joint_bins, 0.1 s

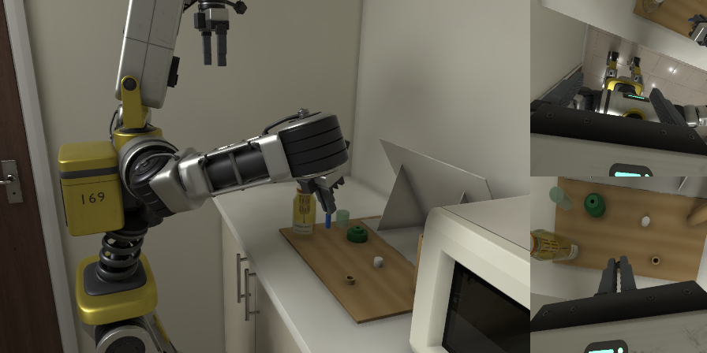R joints 122 50 -114 123 -95 67 60, 445 -162 1073, 43 9 -90, 23 -97 1, 7. L joints 170 22 -115 79 -21 115 -124, 256 112 1405, 0 0 -100, 0 -100 0, 110. Torso joints 444. Base. Camera -68 -926 1428, 39 87 -30, 91 -41 1

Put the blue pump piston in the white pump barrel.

129 117 136 122 137 129 121 0 128 128 128 128 128 128 128 255 128 128 128 128
